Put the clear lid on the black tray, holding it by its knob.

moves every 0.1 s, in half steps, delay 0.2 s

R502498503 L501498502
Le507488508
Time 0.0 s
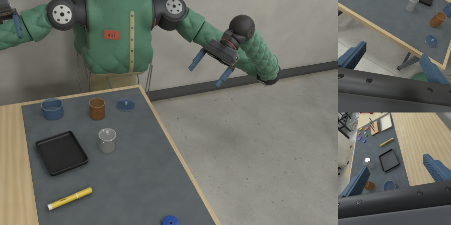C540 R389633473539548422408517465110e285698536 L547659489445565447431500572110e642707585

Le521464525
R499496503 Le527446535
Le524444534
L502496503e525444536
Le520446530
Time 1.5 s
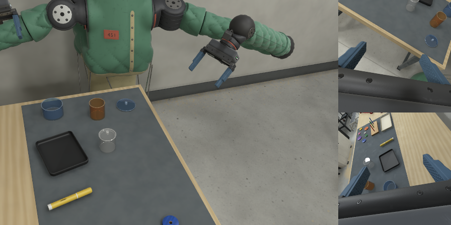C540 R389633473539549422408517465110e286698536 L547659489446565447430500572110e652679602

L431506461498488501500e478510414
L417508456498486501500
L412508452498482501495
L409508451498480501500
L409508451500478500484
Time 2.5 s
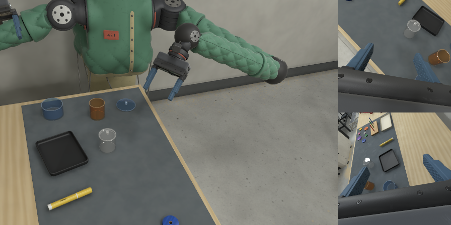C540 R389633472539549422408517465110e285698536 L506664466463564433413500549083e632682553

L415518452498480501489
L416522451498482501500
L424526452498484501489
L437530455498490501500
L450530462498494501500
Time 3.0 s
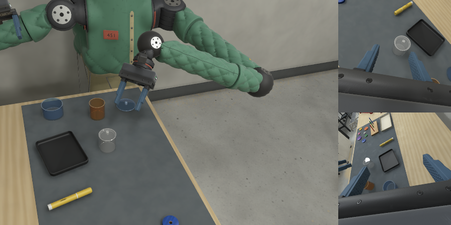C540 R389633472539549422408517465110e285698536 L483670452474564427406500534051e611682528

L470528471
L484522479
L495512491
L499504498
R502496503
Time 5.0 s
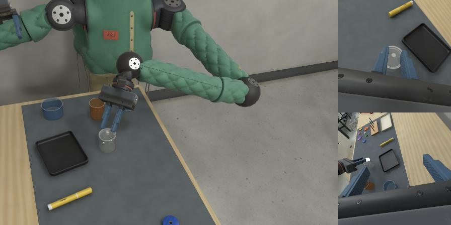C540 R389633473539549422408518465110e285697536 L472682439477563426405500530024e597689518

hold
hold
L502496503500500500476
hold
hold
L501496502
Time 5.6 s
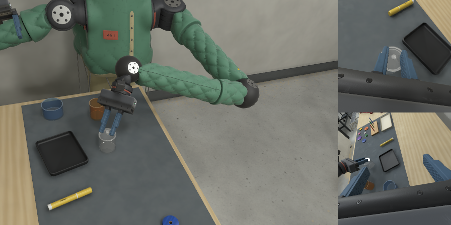C540 R389633473539549422408517465110e285697537 L472685438477563426405500530024e597690518

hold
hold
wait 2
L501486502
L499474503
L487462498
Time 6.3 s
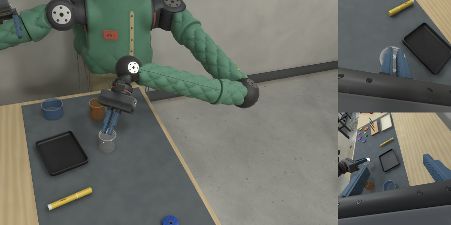C540 R389633473539549422408517465110e285697536 L472685438477564426405500530008e597690518

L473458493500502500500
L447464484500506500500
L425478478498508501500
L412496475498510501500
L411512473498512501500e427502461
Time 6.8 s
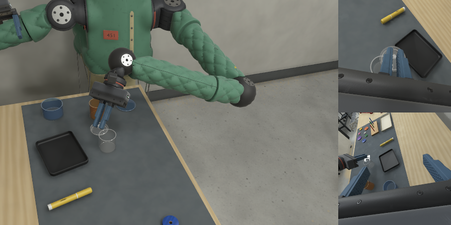C540 R389633473539549422408517465110e285697537 L463676435475564427405500532009e591685513

L414528476500512500500
L425538478500510500500
L443546485498508501500
L462548490498506501500
L482540497
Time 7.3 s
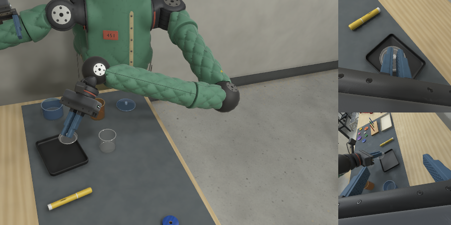C540 R389633473539549422408517465110e285697537 L441683429468564430409500541008e574686504

L491532501500502500500
L499516503
hold
hold
L499496503
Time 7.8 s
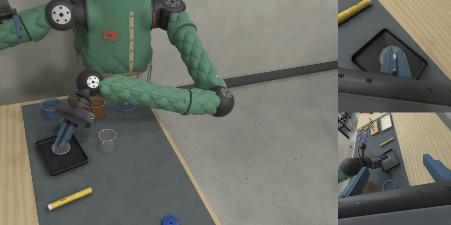C540 R389633473539549422408517465110e285697537 L438692427467563430410500543008e570692504

hold
hold
L504508502
L502518503
L501522502
L501518502
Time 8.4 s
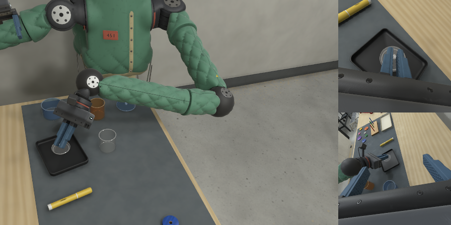C540 R389633473539549422408517465110e285697537 L437692427467563430410500543008e570693504

L501512502
L502508503
hold
hold
hold
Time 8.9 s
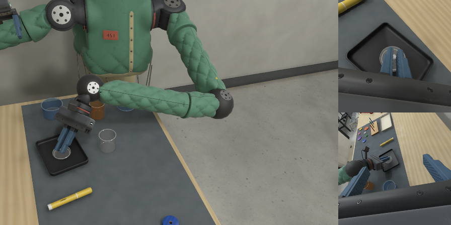C540 R389633473539549422408517465110e285697537 L437697427467563430410500543008e571696505

L501496502500500500528
hold
hold
hold
hold
hold
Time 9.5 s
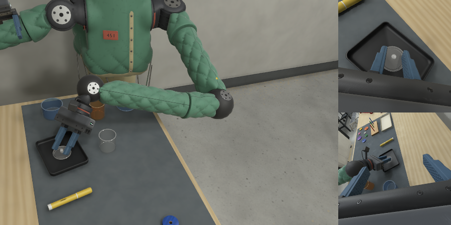C540 R389633473539549422408517465110e285697537 L438698427467563430410500543036e571696505

L501486506500500500523
L504466511
L511440524498500501525
L519422537e515460498
L524414549500500500525
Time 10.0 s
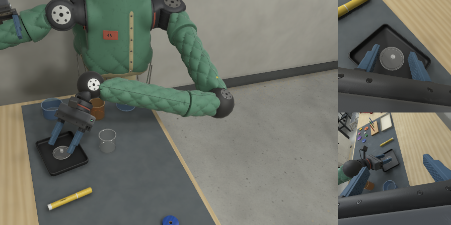C540 R389633473539549422408517465110e285697537 L438693429467563430410500543069e571694505

L526422552
L521438548500500500507
L518452538
L511470524
L507486512
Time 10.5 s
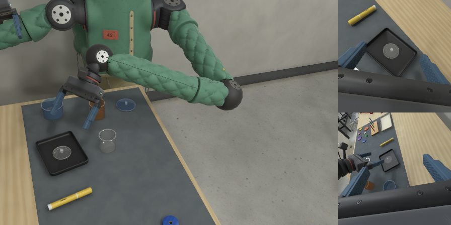C540 R389633473539548422408517465110e285697537 L443675440467563430410500543110e577684505

hold
L501496502
L501496502
hold
hold
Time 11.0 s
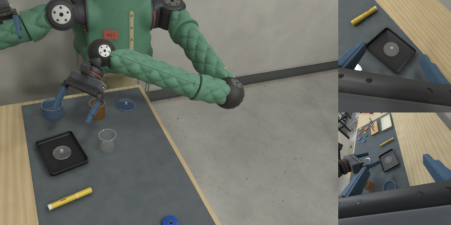C540 R389633473539549422408517465110e285697537 L444673442467563430410500543110e578682505

hold
hold
hold
hold
hold
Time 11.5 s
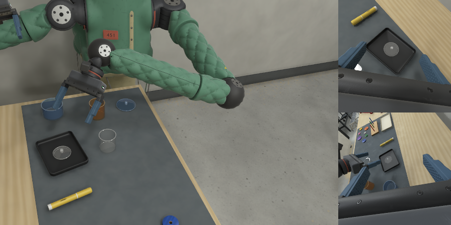C540 R389633473539549422408517465110e285697536 L444673442467563430410500543110e578682505

done
